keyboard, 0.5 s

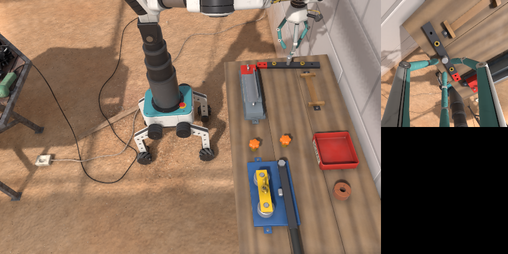R 313 917 1056, 0 100 0, -91 0 -42, 38, tips 0 -25 199, 22 12 199, -22 13 200. Base. Camera 1865, -9 80 60, 99 11 0

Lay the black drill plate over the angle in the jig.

> f19
